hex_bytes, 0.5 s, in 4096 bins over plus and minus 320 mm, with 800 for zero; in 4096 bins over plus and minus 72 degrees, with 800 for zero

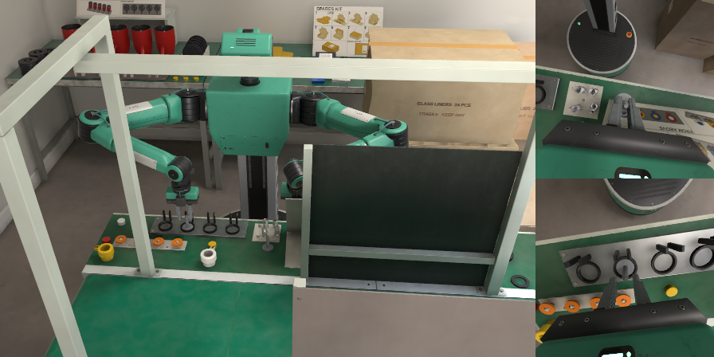R -324 1221 1553, 0 100 -1, 100 0 -6, 28. L 88 1164 1543, 5 91 42, 100 -1 -9, 10. Base. Camera 1293, -1 56 83, 100 2 0

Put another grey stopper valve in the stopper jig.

6F17907508067FB5E9AD77B7479805800800800FFF800800800
